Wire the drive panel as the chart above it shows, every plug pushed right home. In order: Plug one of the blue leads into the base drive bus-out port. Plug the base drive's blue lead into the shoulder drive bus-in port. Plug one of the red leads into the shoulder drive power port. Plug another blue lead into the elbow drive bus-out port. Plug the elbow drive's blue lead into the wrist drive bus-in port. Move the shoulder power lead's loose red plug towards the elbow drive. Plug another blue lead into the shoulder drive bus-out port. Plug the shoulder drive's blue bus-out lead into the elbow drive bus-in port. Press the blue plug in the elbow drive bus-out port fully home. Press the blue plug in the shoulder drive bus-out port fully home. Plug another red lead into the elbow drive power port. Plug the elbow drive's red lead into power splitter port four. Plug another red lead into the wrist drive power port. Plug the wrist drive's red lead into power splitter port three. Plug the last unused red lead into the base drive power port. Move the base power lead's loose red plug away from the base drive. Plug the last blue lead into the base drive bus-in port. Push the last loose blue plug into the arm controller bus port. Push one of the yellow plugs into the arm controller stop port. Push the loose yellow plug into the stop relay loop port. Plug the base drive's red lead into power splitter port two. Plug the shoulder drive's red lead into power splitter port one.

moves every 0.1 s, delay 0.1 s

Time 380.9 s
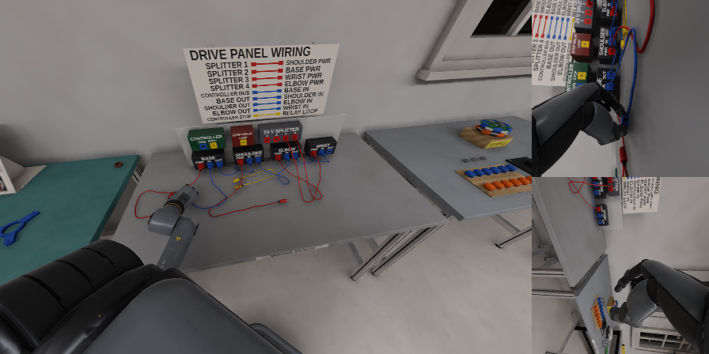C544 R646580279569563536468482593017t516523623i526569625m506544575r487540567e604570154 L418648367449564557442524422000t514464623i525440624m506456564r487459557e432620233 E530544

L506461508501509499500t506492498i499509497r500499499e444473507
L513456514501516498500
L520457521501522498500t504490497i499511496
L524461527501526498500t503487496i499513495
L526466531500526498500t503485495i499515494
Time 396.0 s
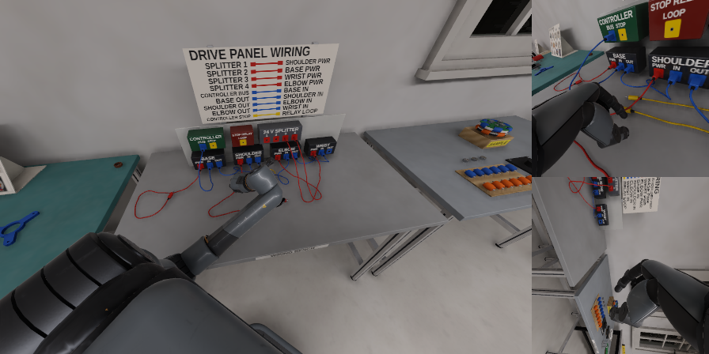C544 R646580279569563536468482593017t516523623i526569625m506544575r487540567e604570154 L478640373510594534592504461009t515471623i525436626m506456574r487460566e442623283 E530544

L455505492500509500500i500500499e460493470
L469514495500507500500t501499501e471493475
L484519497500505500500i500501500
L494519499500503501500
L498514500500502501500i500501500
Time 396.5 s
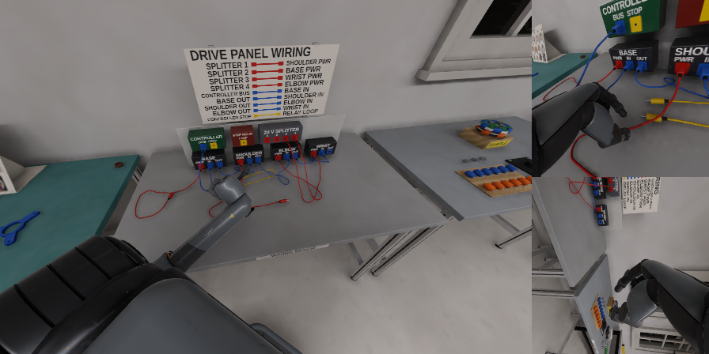C544 R646580279569563536468482593017t516523623i526569625m506544575r487540567e604570154 L461646370516594532586503449010t516472623i525436625m506456574r487460567e424621269 E530544

R500500500 L500507500t501499500
L500505500500500500500t501499500i500501500
Lt500499500
hold
L500504501i500502499
L501504500t500495499i499507498m500500499r500500499
Lt500491498i499510497m500500497r500500497
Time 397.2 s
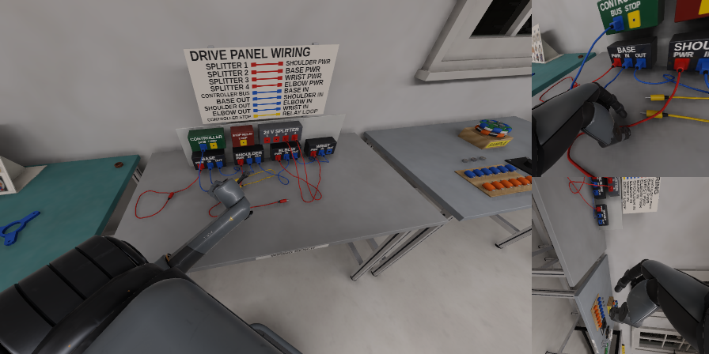C544 R646580279569563536468482593017t516523623i526569625m506544575r487540567e604570155 L461648370516593532585504448008t517471623i525437625m506456574r487460567e424621268 E530544

Lt501487496i499513495
Lt501488496i499510496m500500497r500500497
Lm500500497r500500497
L500500500t500497500i500502500m500500497r500500497
Lt500496499i500504499m500500497r500500497
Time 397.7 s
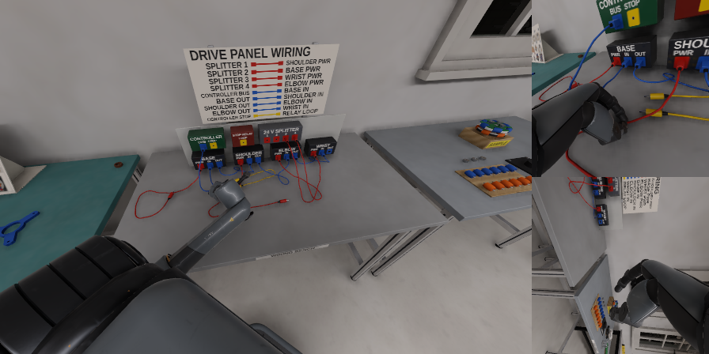C544 R646580279569563536468482593017t516523623i526569625m506544575r487540567e604570154 L461649369515594532585504448000t518460620i524450621m506456570r487460563e424621268 E530544

Lt500494499i499506498m500500497r500500497
Lt501493498i500507497m500500497
Lt499503503i500496503m500500508r500500507
Lt499502503i500497503
Lt500501502i500499502
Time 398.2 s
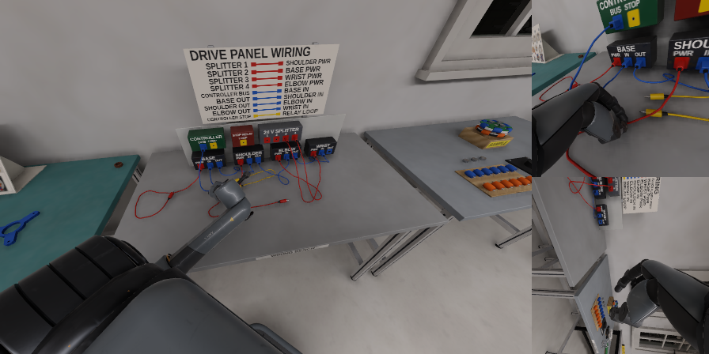C544 R646580279569563536468482593017t516523623i526569625m506544575r487540567e604570154 L461649369515594532585504448000t517459622i524448623m506457568r487460561e424621268 E530544

Lt500499501i500504500
Lt500497501i500505500
L500500501i500506499
Lt500496500i500507498
Lt500494498i499508497m500500499
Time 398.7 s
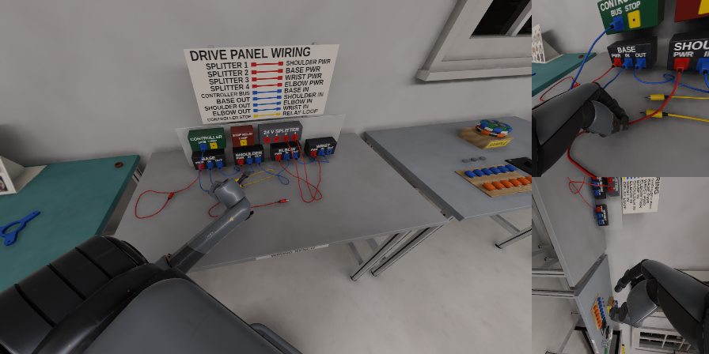C544 R646580279569563536468482593017t516523623i526569625m506544575r487540567e604570155 L461648369515594532585504448000t517458624i524446626m506456575r487460567e424621268 E530544

L500502500t502487495i499514494m500500497r500500497
Lt502481493i498519492
Lm500500497r500500497
Lt503483493m500500497r500500497
Lt504483494m500500497r500500497
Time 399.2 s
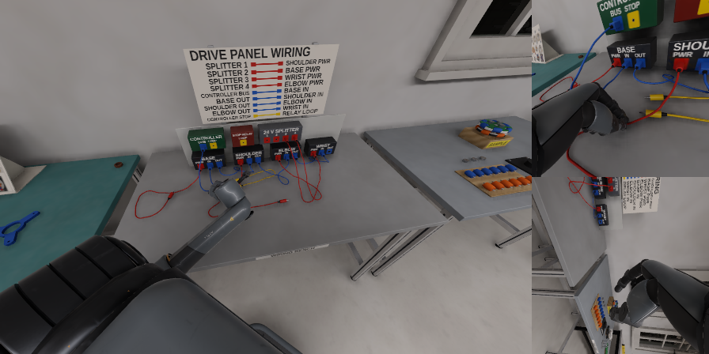C544 R646580279569563536468482593017t516523623i526569625m506544575r487540567e604570154 L461648370515593532585504448000t515456624i524450625m506456572r487460564e424621268 E530544

Lm500500497r500500497
Lm500500497r500500497
Lm500500497
Lm500500497r500499498
Lm500500497r500499498
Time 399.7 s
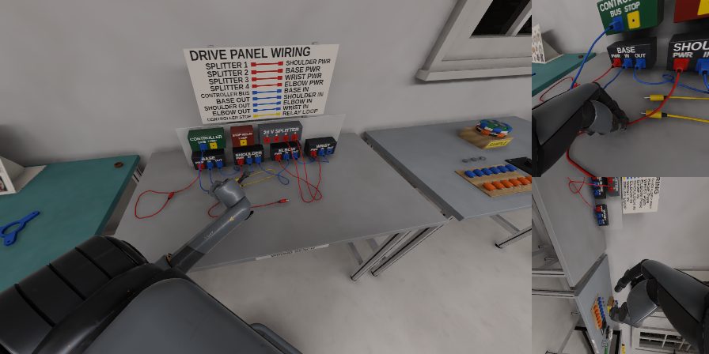C544 R646580279569563536468482593017t516523623i526569625m506544575r487540567e604570154 L461648370515593532585504448000t514456624i524450625m506456566r487459559e424621268 E530544

hold
Lm500499498r500499499
hold
Lt504482493r500499499
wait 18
L498503502490500495500
L499505504482500491500
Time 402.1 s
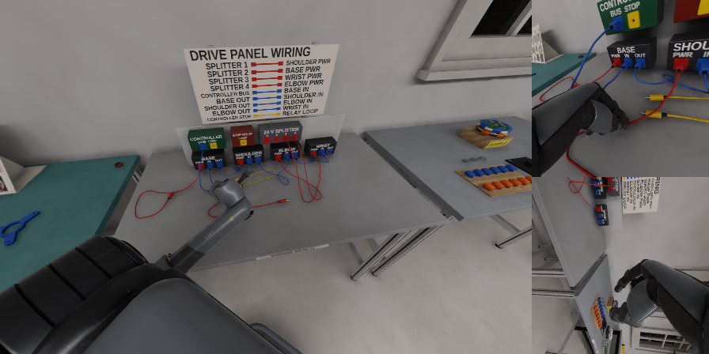C544 R646580279569563536468482593017t516523623i526569625m506544575r487540567e604570154 L461648370515593532585504448000t514456624i524450625m506455564r486457556e424621268 E530544

L509505505487500494500
L520504505495500498500i499517492
L528504506
L531504507t506486495i499515493
L532504508499500500500
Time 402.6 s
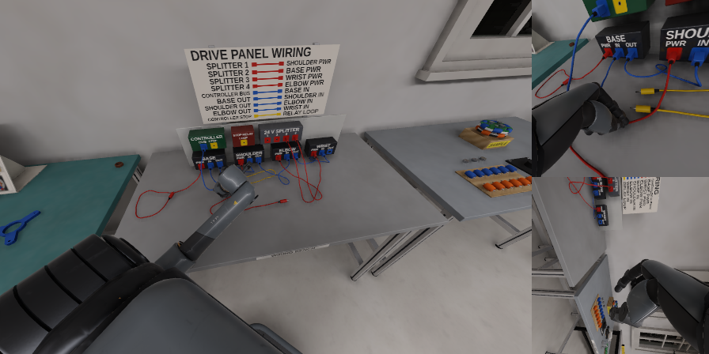C544 R646580279569563536468482593017t516523623i526569625m506544575r487540567e605570155 L468648372523596516585488449000t512452622i523453624m506454563r486457556e432622276 E530544

L532504508e517500517
L532505508
L531505508t506486495i499515493
L529505507
L525505506
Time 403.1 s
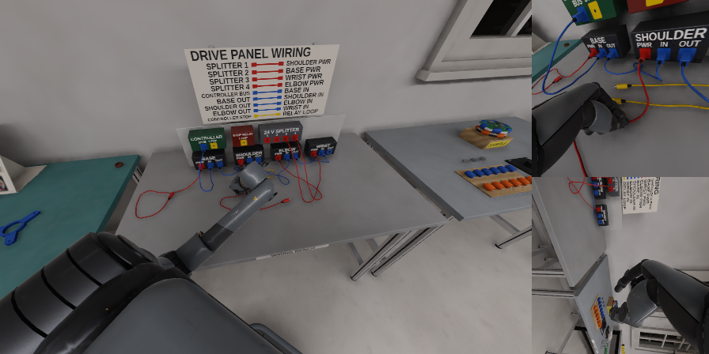C544 R646580279569563536468482593017t516523623i526569625m506544575r487540567e605570155 L484648376523596516585488449000t512452622i523453624m506454563r486457556e441622285 E530544

L516505504
hold
hold
hold
hold
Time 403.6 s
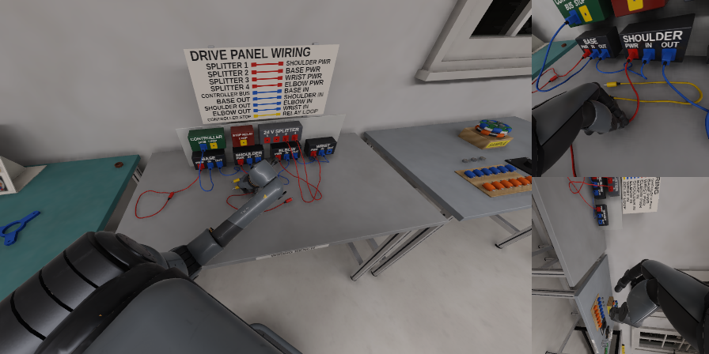C544 R646580279569563536468482593017t516523623i526569625m506544575r487540567e604570155 L490648377523596516585488449000t512452622i523453624m506454563r486457556e446622288 E530544

L502503500
L502502500t506488496i499512494m500501501r500500501
L501501501t505499499i500502498m500501504r500501505
L501498500t505503501i500498501m500502506r500502507
L501491500t505511501i501491501m500502509r500501506
L500484500t505509501i500494501m500501507r500501505
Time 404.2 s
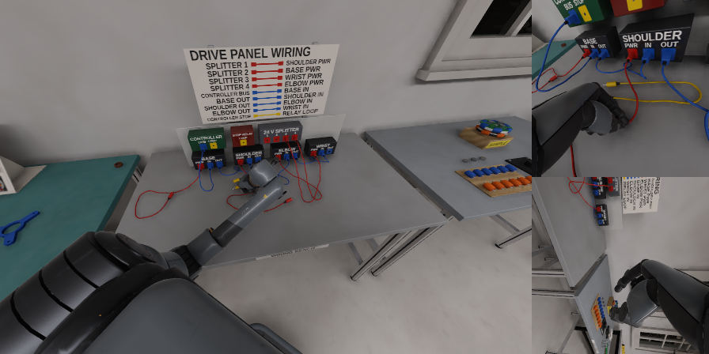C544 R646580279569563536468482593017t516523623i526569625m506544575r487540567e604570154 L490648377523596515585488449000t512453622i524452624m506455567r487459561e446622288 E530544

L500478500t505512501i501489501m500500505r500501504
L500473500t503513501i501487501
L500473500t500514500i501486500e501495510
L500477500i501490500
L500487500
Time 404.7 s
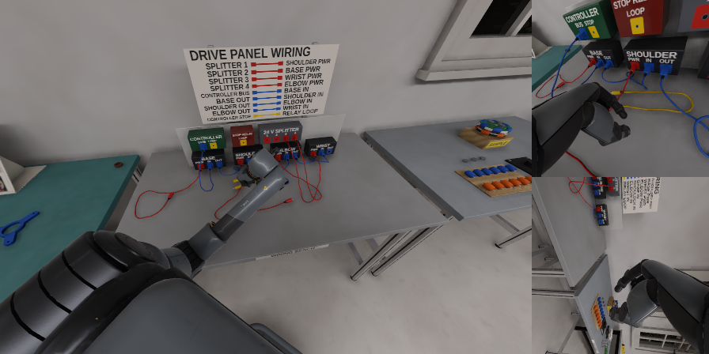C544 R646580279569563536468482593017t516523623i526569625m506544575r487540567e604570154 L490636377523596516585488449008t517471624i525437625m506456574r487460567e447621291 E530544

hold
L499500500
hold
hold
Lt500504501i500494501
Lt500515502i502482502
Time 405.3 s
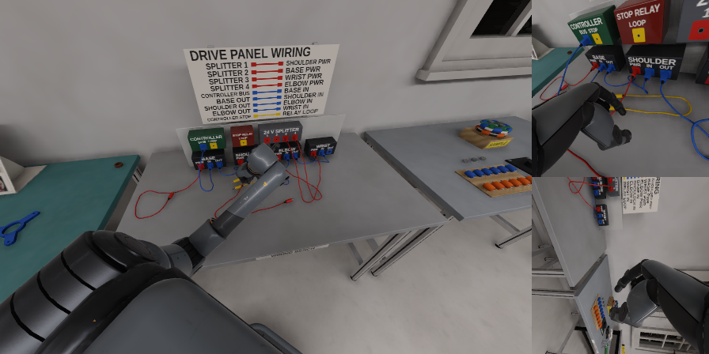C544 R646581279569563536468482593017t516523623i526569625m506544575r487540567e604570154 L490633377523596516585488449016t517476623i525431625m506456574r487460567e447620292 E530544

Lt500527501i503471501
Lt501530498i503472498
Lt501522496i502482496
Lt500511497
hold
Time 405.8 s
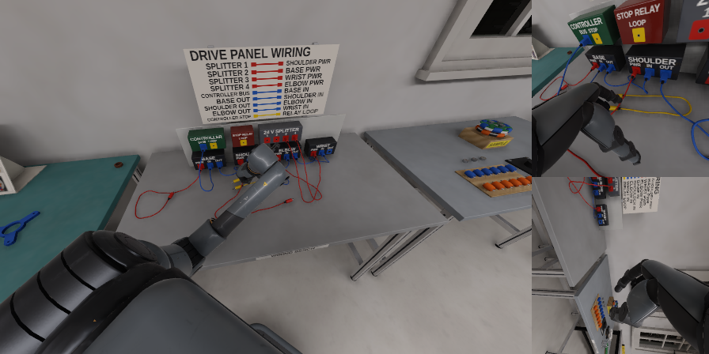C544 R646581279569563536468482593017t516523623i526569625m506544575r487540567e604570154 L490633377523596516585488449067t517510623i529397625m506456574r487460567e447620292 E530544

hold
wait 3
L485501503t500489502i500503500
L469503506499501501500t500484501i499509500
L465504508493506508500t500484497i499509500
L468505509487512516500t500488492i499507498
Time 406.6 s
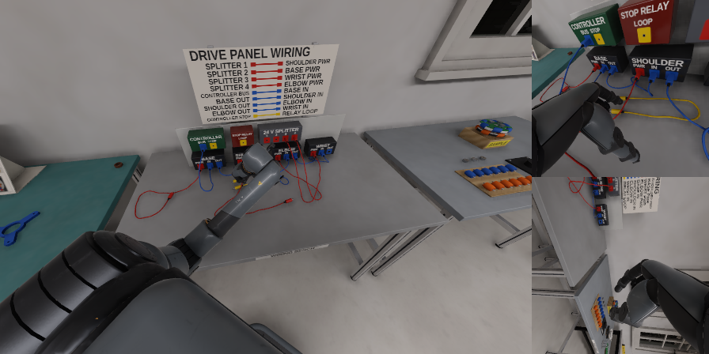C544 R646581279569563536468482593017t516523623i526569625m506544575r487540567e604570154 L484633378522596515585488449057t517503624i528403626m506456574r487460567e444620291 E530544

L474505509485514522500t500488485i499507492
L479507507486514525500t500489488i499511486
L483510505489513522500t500490493i499511486e488485517
L487513504493510517500t500491497i499510491
L492509502497505509500t500494499i499510497
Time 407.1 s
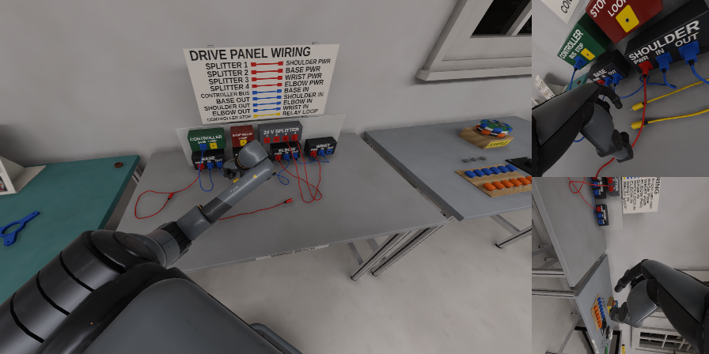C544 R646581279569563536468482593017t516523623i526569625m506544575r487540567e604570154 L469637381486598490572504431028t517483609i527421612m506456574r487460567e437613301 E530544

L497503500499502503500t500499499i500500499
L500500500t500497499i500500499m500500499r500500499
Lt500502500i500503500m500500501r500499500
Lt500501500i500501500m500500501
Lt501499500i500504499m500500499r500500499
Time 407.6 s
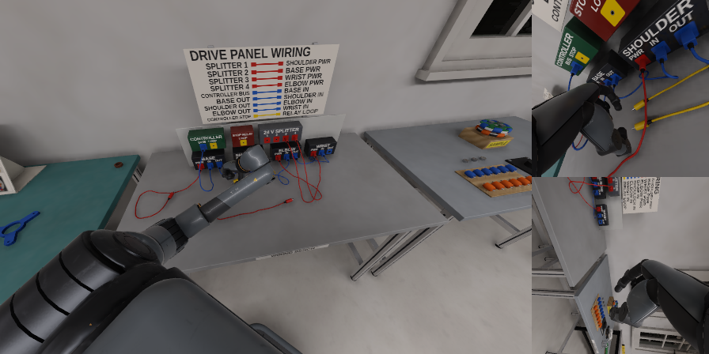C544 R646581279569563536468482593017t516523623i526569625m506544575r487540567e604570154 L466640381477596488568507427019t517477607i526428609m506456574r487460566e435611302 E530544

Lt500500501i500501500m500501500r500501500
L499506498501501500500t500496500i500504500m500500501
L496515496502502501500t500499500i500500501m500500501r500500501
L495521495503502502500t500497499i500503499m500500499r500500499
L497523496503502502500t500499500i500502500m500500499r500499500
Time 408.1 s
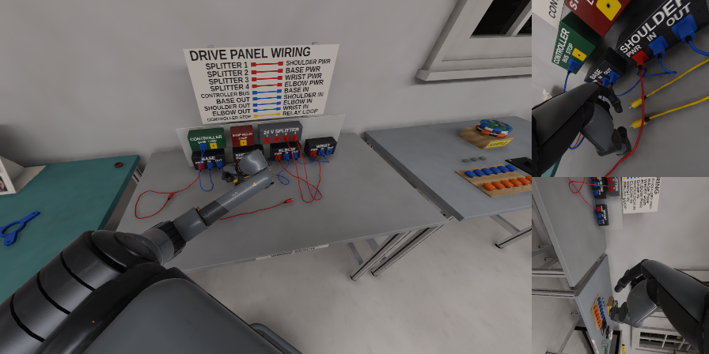C544 R646581279569563536468482593017t516523623i526569625m506544575r487540567e604570154 L465644380476596490567509426015t517475607i526432609m506456575r487460567e434612300 E530544

L503520500502502501500
L510515505t500501501i500500501m500500501r500500501
L513509507t499500500i500501500
L513505507t500496499i499505499m500500499r500500498
L508504504t501492498i499508497m500500497r500500497
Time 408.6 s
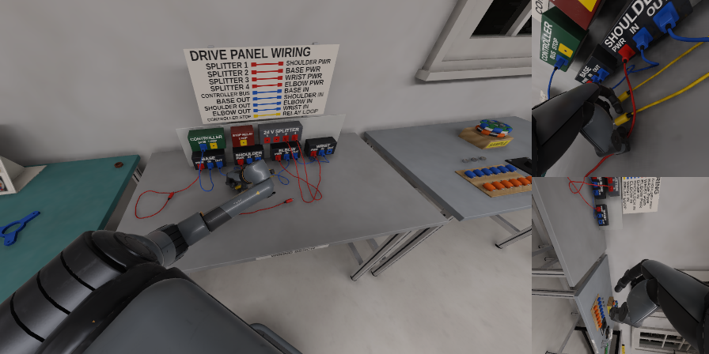C544 R646581279569563536468482593017t516523623i526569625m506544575r487540567e604570154 L469651382474596493565512425012t516474607i526434609m506456575r487460567e436614299 E530544

L503503502t502500501i500499501m500499500r500500501
Li500496501m500500501r500500502
Lt502504502m500500502
Lt502504502
Lt501502501i500501500
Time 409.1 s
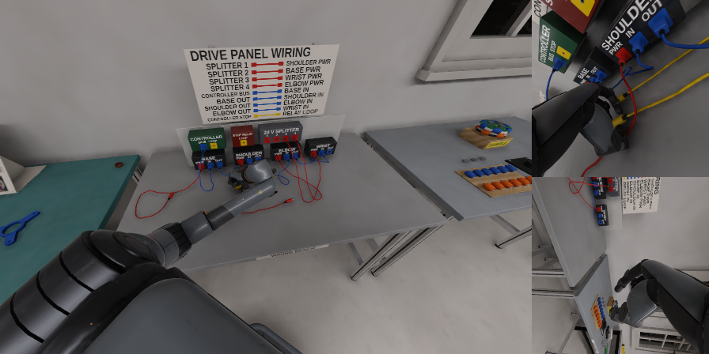C544 R646581279569563536468482593017t516523623i526569625m506544575r487540567e604570154 L470652383474596493565512425010t517471607i526435609m506456575r487460567e438614300 E530544

Lt501499500i500503499m500500499r500500499
Lt501496499i499505498m500500497r500500497
hold
Lm500500497r500500497
Lt501497500i500502500m500500497r500500497
Li500502500m500500497r500500497
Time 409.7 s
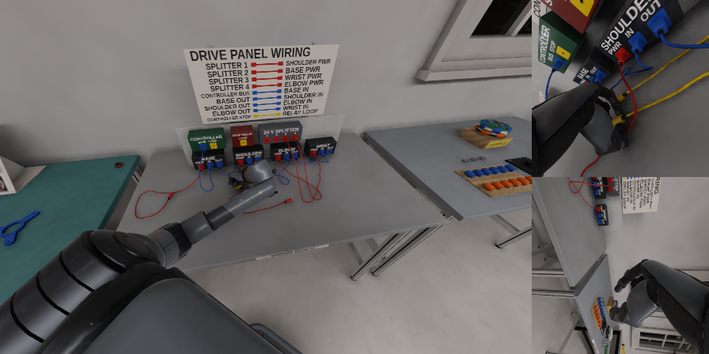C544 R646581279569563536468482593017t516523623i526569625m506544575r487540567e604570154 L470652383474596493565512425004t517468606i525440607m506456571r487459563e438614300 E530544

Lt501497500i500502500m500500497r500500497
Lt501497500i500503500m500500497r500500497
Lt501496500m500500497
Li500503499m500500497r500499498
Lt501496499i500503499m500500497r500499498
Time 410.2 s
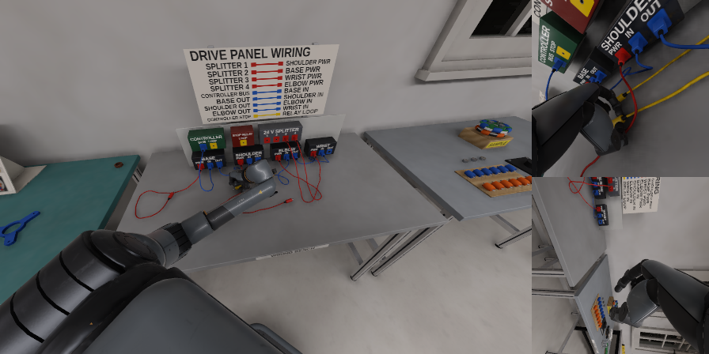C544 R646581279569563536468482593017t516523623i526569625m506544575r487540567e604570154 L470652383474596493565512425002t517466606i525441608m506456566r487459559e438614300 E530544

Lt501496499i500504499m500499498
Lm500499498r500499499
hold
L499501500t501495499r500499499
L499500500i500505498
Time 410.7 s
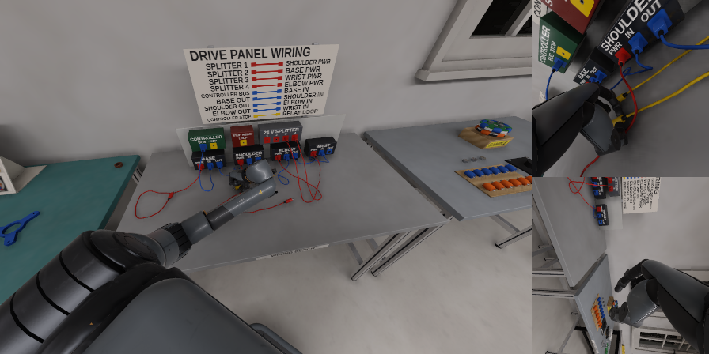C544 R646581279569563536468482593017t516523623i526569625m506544575r487540567e604570154 L470652383474596493565512425001t517466606i525442608m506455563r486458557e438614300 E530544

L498494498500504500500
L497484495500512500500
L494481490500521500500e464493488
L490487484501529500500e450489479
L488498481501535500500
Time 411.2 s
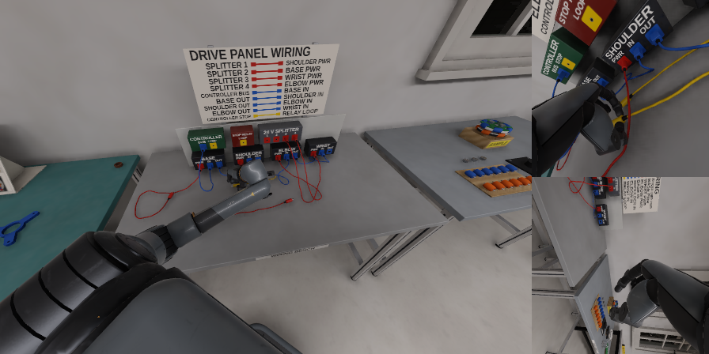C544 R646581279569563536468482593017t516523623i526569625m506544575r487540567e604570154 L469646380473596499547512412001t517465607i525442608m506455563r486457556e430612297 E530544

L489507483500537501500
L489512490500536501500
L487515500500536500500
L484513507500530499500e466468488
L482508509500518499500
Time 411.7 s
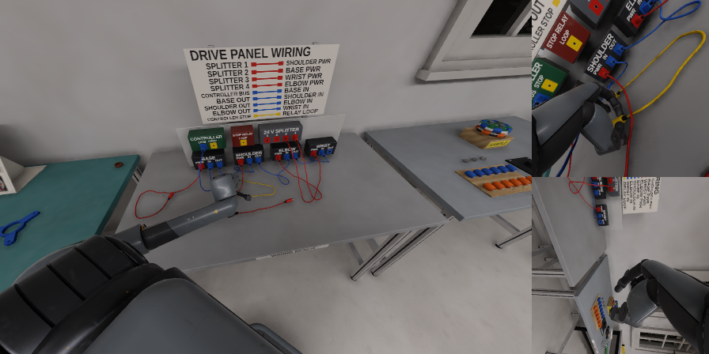C544 R646580279569563536468482593017t516523623i526569625m506544575r487540567e604570154 L462651376478596516483512402000t517465607i525442608m506455563r486457556e404601283 E530544

L485504508500507499500
hold
L497502502500500500500
hold
hold
hold
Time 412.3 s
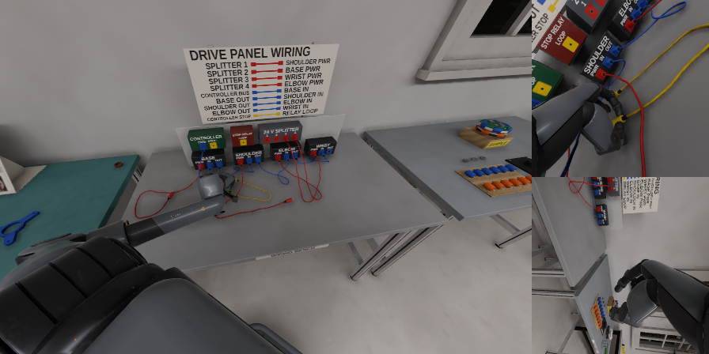C544 R646580279569563536468482593017t516523623i526569625m506544575r487540567e604570154 L457652379480596518472513405000t517465607i525442608m506455563r486457556e398594282 E530544

hold
L500504500505499511500
L500505500510499521500
L501505499512500526500
L501506499512500527500t501496499i499504498
L500506500511500527500t501499500i500501500
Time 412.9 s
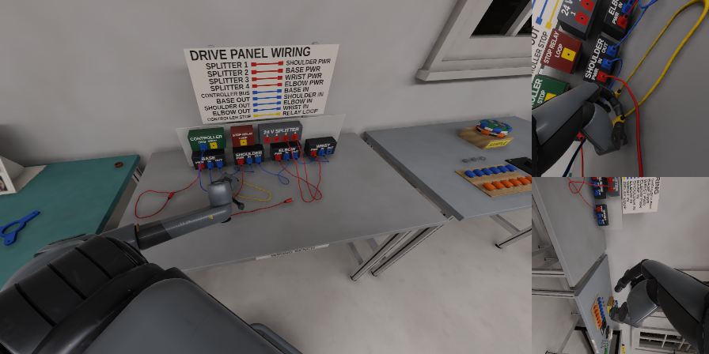C544 R646580279569563536468482593017t516523623i526569625m506544575r487540567e604570155 L457651379458586530468517407000t516465606i525442608m506455563r486457556e402598284 E530544

L499507500510500525500t500501500i500500501
L498507500507500516500t500501500i500499501
Lt501499500m500501512r500503511
Lt502496499i500501500m500501511r500502509
Lt502494498i500503500m500500504r500500504
